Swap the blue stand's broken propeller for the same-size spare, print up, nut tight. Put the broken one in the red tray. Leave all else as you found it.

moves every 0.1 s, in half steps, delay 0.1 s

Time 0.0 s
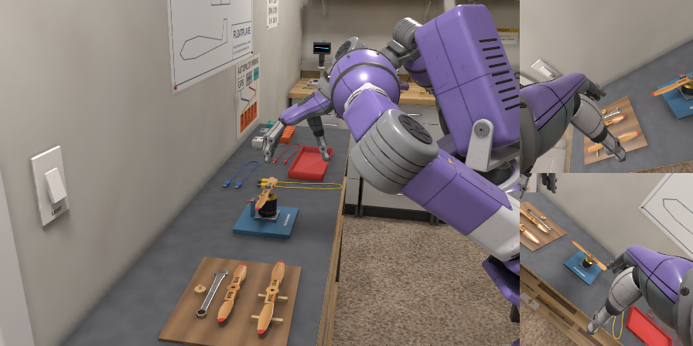C520 R566570551500600500400500505096t515488623i521606624m504606625r487607622e638571580 L520576485500600500600500495096t515512623i521394624m504394625r487393622e548551412

hold
Rm500498500
Ri498500500m500481499r500489501
Ri496500500m500456485r500458494
Ri495500500m502446462r502437467
Rm502461457r503451448
Ri498500500m502484471r502480459
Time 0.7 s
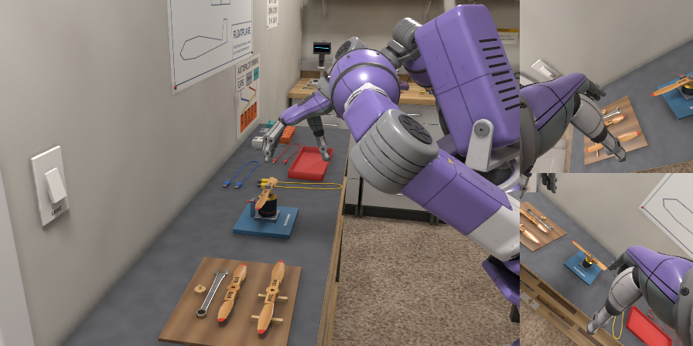C520 R566570551500600500400500505076t515488623i517605624m505552598r489549601e638571580 L520576485500600500600500495096t515512623i521394624m504394625r487393622e548551412

Rr501497481
Rm500499494r500499493
Rm500500495r500500495
hold
Li501500500r500511501
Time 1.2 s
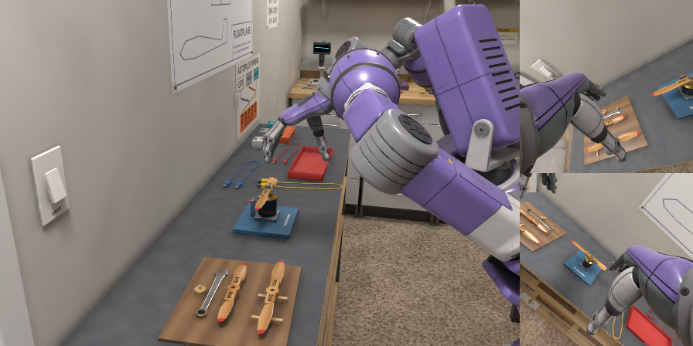C520 R566570551500600500400500505072t515488623i515606624m506544575r490540567e638571580 L520576485500600500600500495096t515512623i521394624m504394625r487393622e548551412

Li502500500m501500500r500542494
Li502500500m502500500r502563467
Lr503549448
Lr502521457
Lr501502478
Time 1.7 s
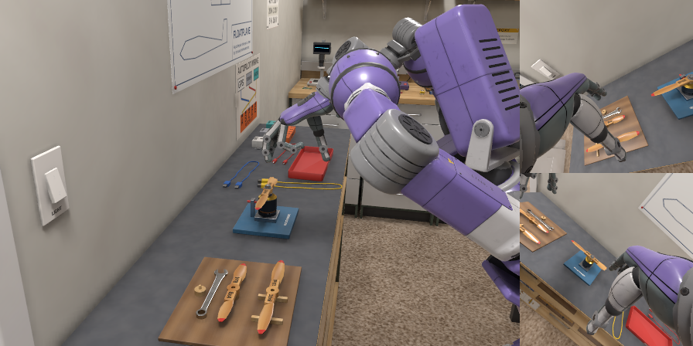C520 R566570551500600500400500505072t515488623i515606624m506544574r490540567e638571580 L520576485500600500600500495096t515512623i523394624m506394625r490460579e548551412

Lr500499492
Li501502501
R500498500t500506502i500495502 L500498500t500494501i500509501m500506500r500500499
R500496500t500511502i500489502 L500496500t500489501i500514501m500512500
R500496500t500511501i500489501 L500496500t500492501i500510500m500512500
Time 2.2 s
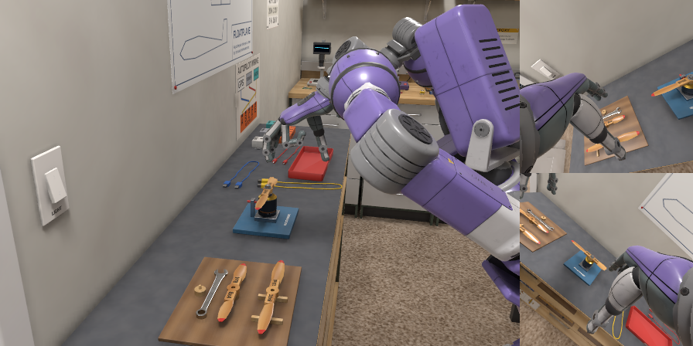C520 R566569551500600500400500505067t515491624i515602625m506544574r490540567e638571580 L520576485500600500600500495094t515508624i523402626m506398625r490460566e548551412

Rt500510499i500488496 Lt500494500i500503500m500505500
R500498500t500508495i500490491 L500498500t500498500
Rt500510490i500488484 Lt500491501i500504500m500503500r500500499
Rt501512483i501489486 Lt500497500i500501500m500503500r500501500
Rt500510487i501490492 Lt500493500i500502500m500504500r500500499
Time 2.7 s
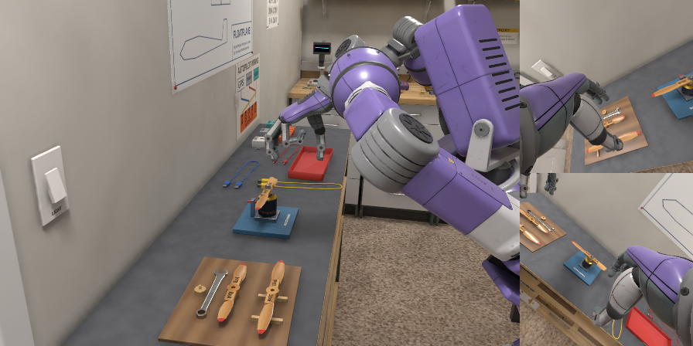C520 R566569551500600500400500505037t516510617i516580612m506544574r490540567e638570580 L520576485500600500600500495074t515497625i523410626m506407625r490460566e548550412

R500496500t500511492i501490498 L500494500t500502500i500498500m501500500r500500501e496504502
R500482500t501510498i501495500e499486501 L503482500e489508509
R503466500t502510499i501495500e501470501 L503468500t500503500m500499500e486504515
R503456500t500501499i500499499e504456498 L500454500e489494517
R501448499t500500498i501494497m500500498r500501498e507448496 L500448500499500501500r500500499e494486519
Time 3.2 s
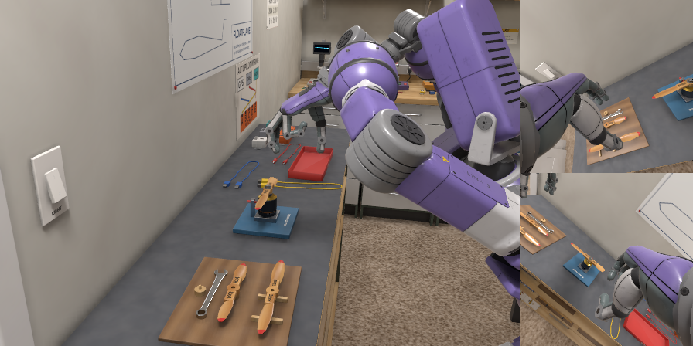C520 R567564551500600500400500505015t517526607i517569608m506544574r490540567e638566580 L521570485500600500600500495075t515498625i523408626m506408625r490460567e546551414

R500452500t499498500i500497500m501500500r500500499e506452497 L500452500e498482514
R500456500500500503500t500502501m500500501e507458498 L500458500e499478510
R500462500t501504501m500500501r500500501e506460500 L500462500e499478507
R500458500t501504499i501496499r500501500e504456498 L500458500e499476510
R500460500t501510496i502490496m500500497r500500497e503456500 L500458500e500474508
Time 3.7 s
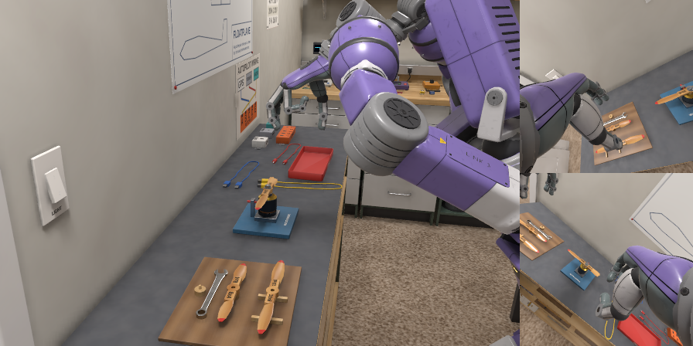C520 R567551551499600500400499505012t517527607i517565608m506544574r490540566e640554579 L521558485499600500600501495074t515498625i523408626m506408625r490460566e546546417

R500458500t501513495i502487494r500500497e503454500 L500458500e503470506
R500458500t500498501i499505501m500500501r500500501e503454500 L500458500e504466504
R499462501i498509504r500500503e501456501 L499464501e504466501
R497476500499500499500e497470506 L497478500501500499500e503474497
R496490499500500497500e495486506 L497494500
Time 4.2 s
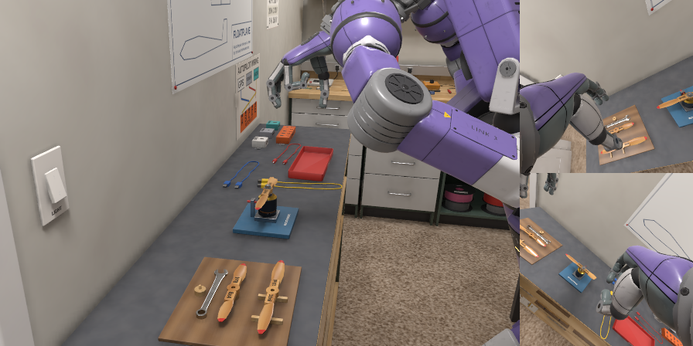C520 R567541551499600500400499505009t518530606i518564607m506544574r490540566e641542579 L521547485500600500600500495074t515498625i523408626m506408625r490460566e546537419

Ri500501500e494498503
hold
R501498501
hold
hold
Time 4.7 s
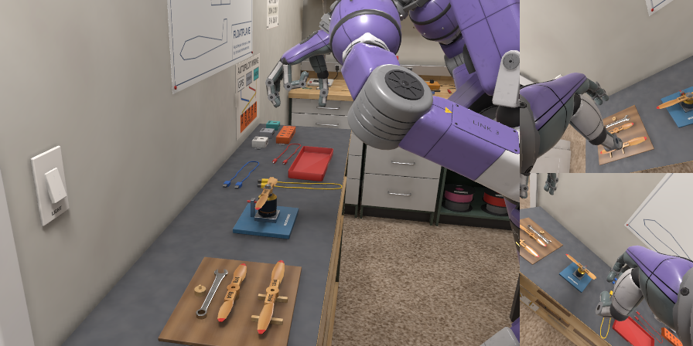C520 R566540551500600500400500505011t518528606i518565608m506544574r490540566e640540579 L520547485500600500600500495074t515498625i523408626m506408625r490460566e546536418

B501497502
B502491506
B504484510
B505478513
B507473517
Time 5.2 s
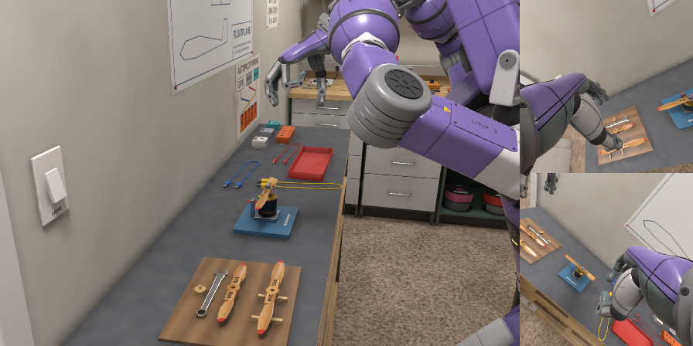C520 R564540554500600500400500503011t518528606i518565608m506544574r490540566e637540583 L519547487500600500600500497074t515498625i523408626m506408625r490460566e546536420

B508469519
B508467521
L499500501 B508466521
B509465522
B509466521
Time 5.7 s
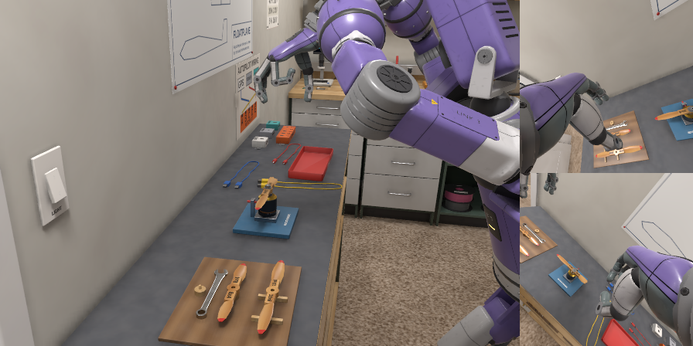C520 R553540566500600500400500495011t518528606i518566608m506544574r490540566e625540599 L513547496500600500600500504074t515498625i523408626m506408625r490460566e546536430

B508469520
B506473517
B505477515
B504482511
B503488507
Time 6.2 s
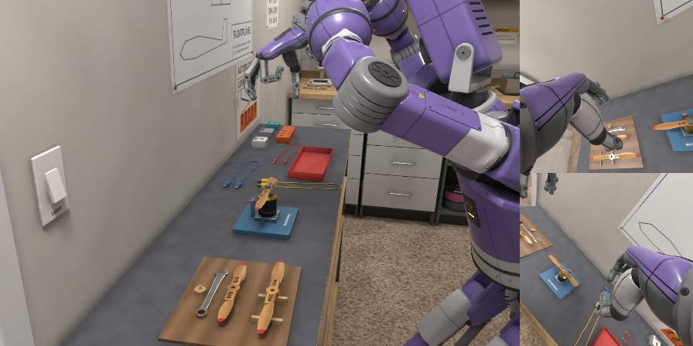C520 R543540575500600500401500489011t518528606i518566608m506544574r490540566e612540614 L508547503500600500599500511074t515498625i523408626m506408625r490460566e545536440

hold
hold
hold
hold
hold
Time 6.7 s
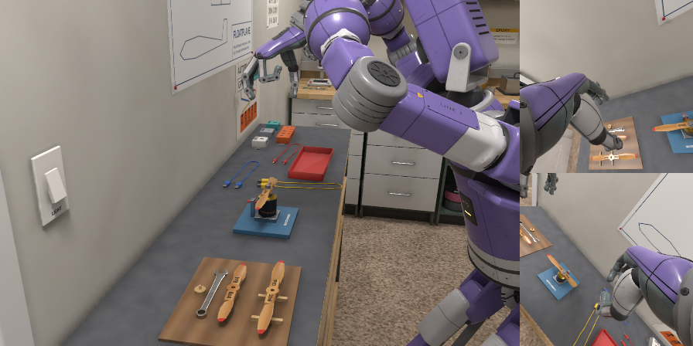C520 R542540576500600500401500488011t518528606i518566608m506544574r490540566e609540616 L507547503500600500599500512074t515498625i523408626m506408625r490460566e544536442

E501500
E517503
E544507
E574512
E589515
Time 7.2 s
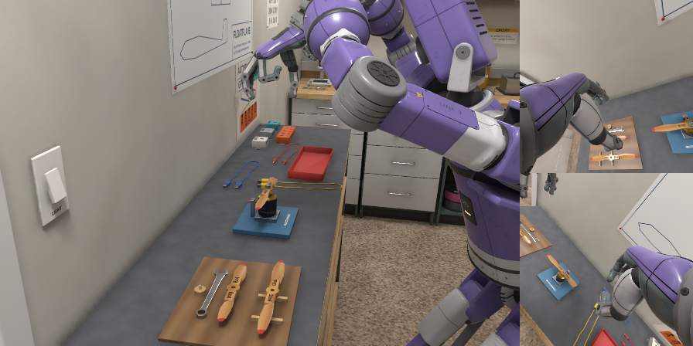C520 R541540576500600500401500488011t518528606i518566608m506544574r490540566e609540616 L507547504500600500599500512074t515498625i523408626m506408625r490460566e544536442

E582514
E556510
hold
hold
hold
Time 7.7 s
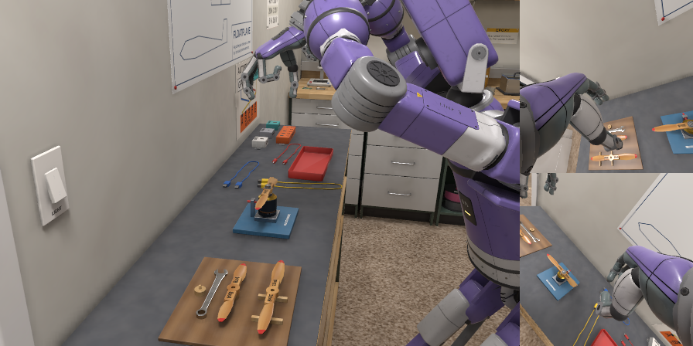C520 R541540576500600500401500488011t518528606i518566608m506544574r490540566e609540616 L507547504500600500599500512074t515498625i523408626m506408625r490460566e544536442

hold
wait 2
L491518486500502500500e501506475
L480538472500504502500e502508454
L471552459500506502500e508506435
L467560454500508502500e513506428
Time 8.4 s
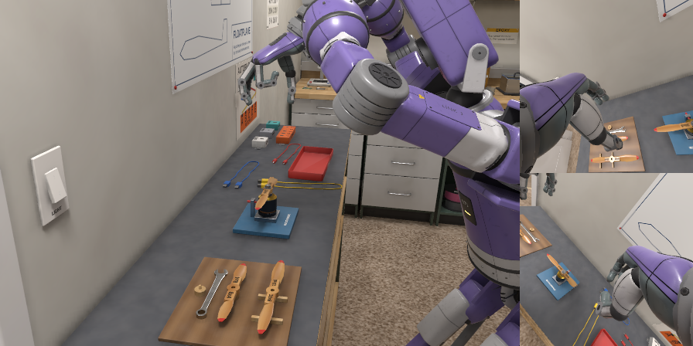C520 R541540577500600500401500488011t518528606i518566608m506544574r490540566e609540616 L505551501499600500599501510074t515498625i523408626m506408625r490460566e544537437

L465564450500510502500e511518430
L465566450500508502500
L465566450500508502500
L465566452500508502500
L465566450501508504500
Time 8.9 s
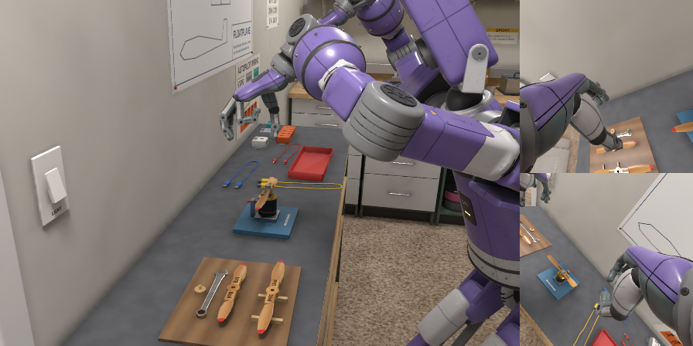C520 R541540576500600500401500488011t518528606i518566608m506544574r490540566e609540616 L496568489497600500600503503075t515498625i523408626m506408625r490460566e546544421

L465566450501508504500
L465566450500510502500
L465564452500510502500
L465564452501508504500
L465566452501508504500
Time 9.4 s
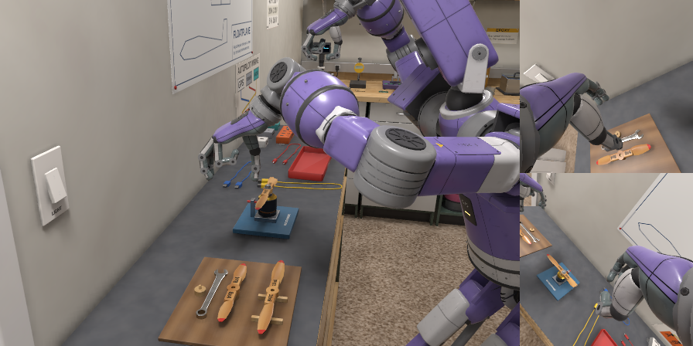C520 R541540576500600500401500488011t518528606i518566608m506544574r490540566e609540616 L486585476495600501600505494075t515498625i523408626m506408625r490460566e548557409

L465564452500508502500
L465568450500508502500
L465566450501508504500
L467564450499508504500
L465566450498508502500
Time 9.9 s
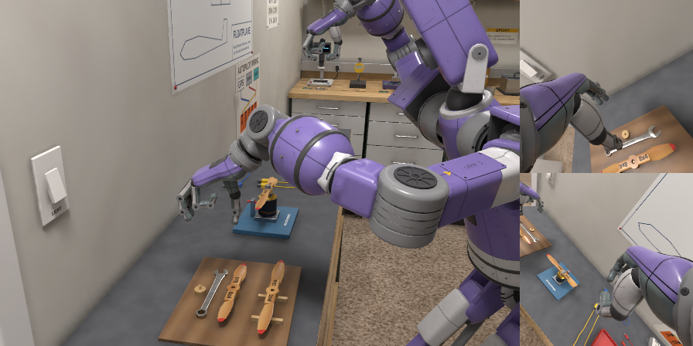C520 R541540576500600500401500488011t518528606i518566608m506544574r490540566e609540616 L476603463493600502599507487075t515498625i523408626m506408625r490460566e553568402

L465564452501508504500
L466564454501508504500
L467562454501506504500e509522494
L474548463500506502500
L481538471498504502500
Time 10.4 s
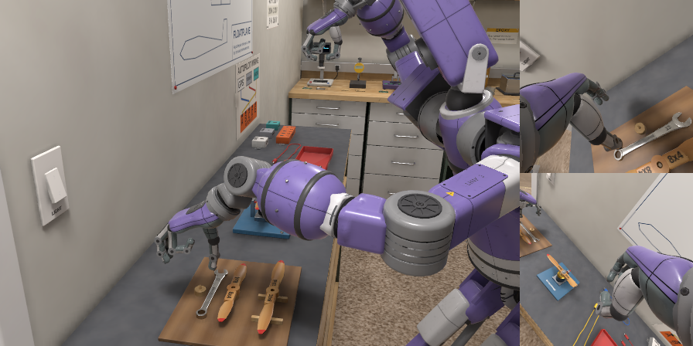C520 R541540576500600500401500488011t518528606i518566608m506544574r490540566e609540616 L467620451491600502597510479075t515498625i523408626m506408625r490460566e555576399

L489520486
hold
hold
hold
L500502500
L500506500
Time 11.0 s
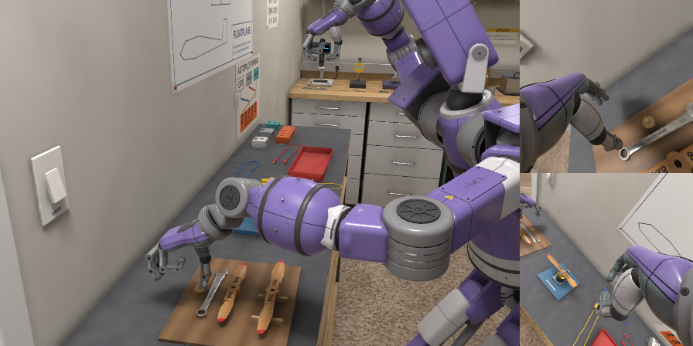C520 R541540576500600500401500488011t518528606i518566608m506544574r490540566e609540616 L464625447490599502597511477075t515498625i523408626m506408625r490460566e556578400

L500510498
L500512498
L498510498
L498510498
L499510496
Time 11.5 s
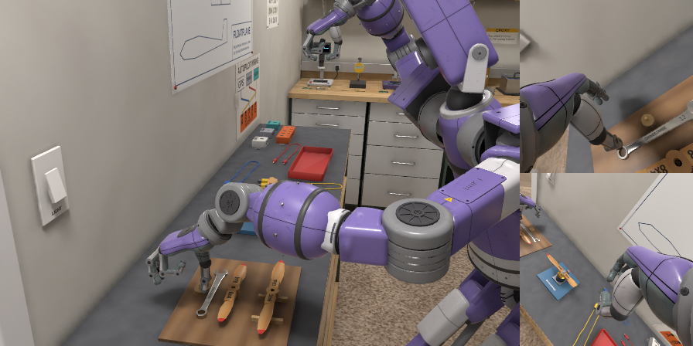C520 R541540576500600500401500488011t518528606i518566608m506544574r490540566e609540616 L464627446490599502597511478075t515498625i523408626m506408625r490460566e556579400

L499512496
L500512498
L498512498502502500500
L498510498
L498510498500500500500
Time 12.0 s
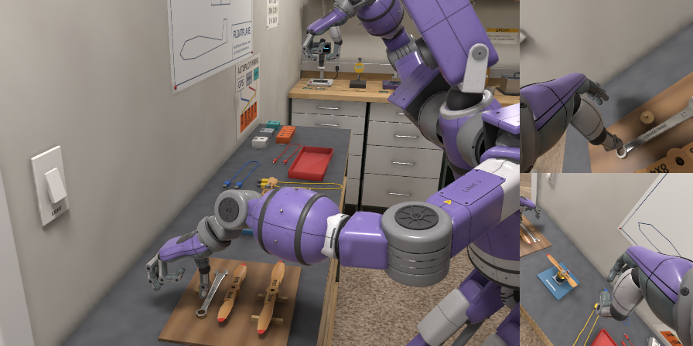C520 R541540576500600500401500488011t518528606i518566608m506544574r490540566e609540616 L463630446490599503597511477075t515498625i523408626m506408625r490460566e556581400

L500510498
L500512498
L500512498
L500510498
L500510500
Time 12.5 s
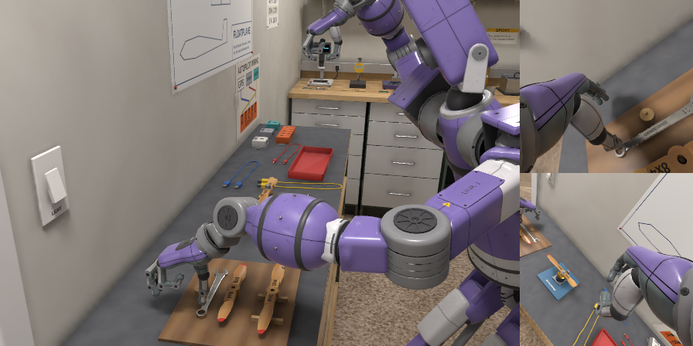C520 R541540576500600500401500488011t518528606i518566608m506544574r490540566e609540616 L463633445490599503597510477075t515498625i523408626m506408625r490460566e556582401

L500510500
L500510500
L500510500
L500510500
L500510500
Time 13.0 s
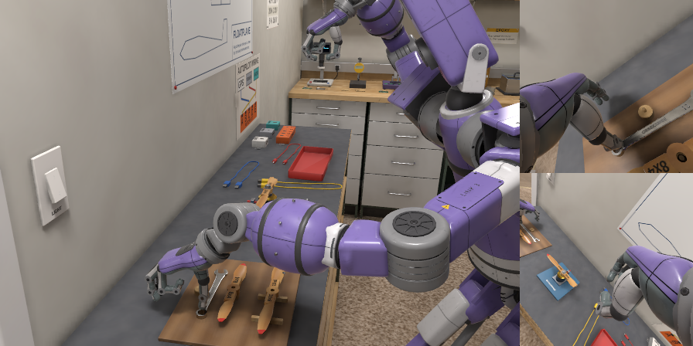C520 R541540576500600500401500488011t518528606i518566608m506544574r490540566e609540616 L463636445490599502597511477075t515498625i523408626m506408625r490460566e556584401

L500500500
hold
hold
hold
hold
hold
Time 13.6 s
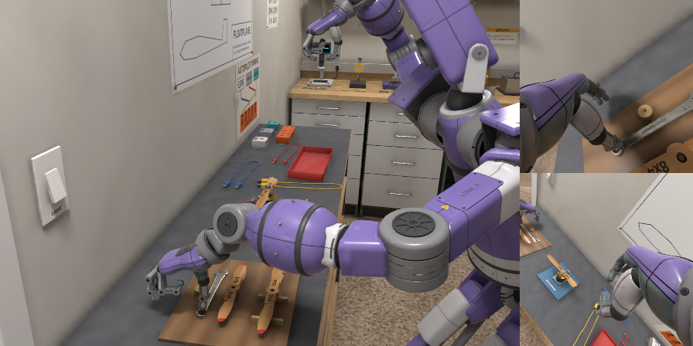C520 R541540576500600500401500488011t518528606i518566608m506544574r490540566e609540616 L463636445490599502597510477075t515498625i523408626m506408625r490460566e556584401

L496500493
L493500485
L492500483t500500499
L492500483
L492500483
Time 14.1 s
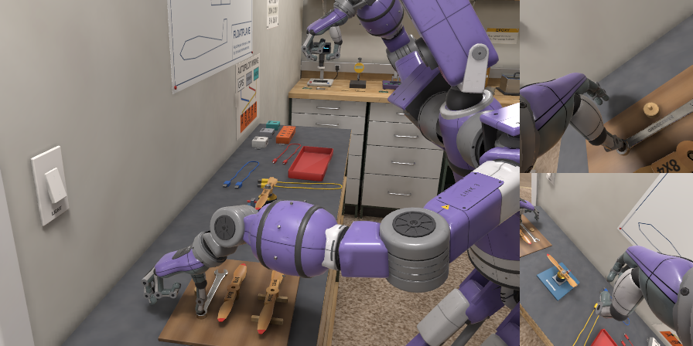C520 R541540576500600500401500488011t518528606i518566608m506544574r490540566e609540616 L462636443490599502597510477075t515498624i523408626m506408625r490460566e556584401

L492500483
L492500483t499500501
L492500483
L490500484
L490500484
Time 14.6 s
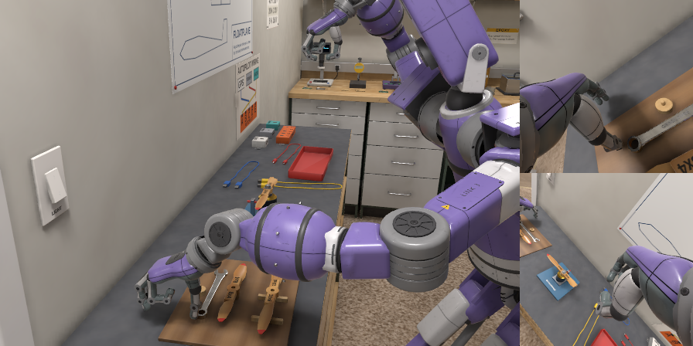C520 R541540576500600500401500488011t518528606i518566608m506544574r490540566e609540616 L459636438490599503597510477075t515498625i523408626m506408625r490460566e556583401

L489500486
L487500486
L485500489
L484500491
L484500491
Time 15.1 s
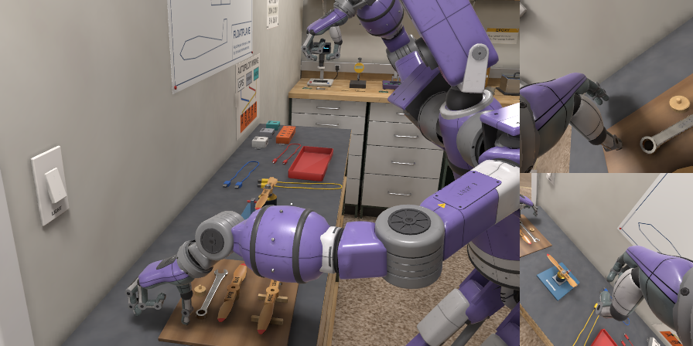C520 R541540576500600500401500488011t518528606i518566608m506544574r490540566e609540616 L456636435490599503597510477075t515498625i523408626m506408625r490460566e555583403

L484498491
L486494493
L491490498
L496484499
L500474500
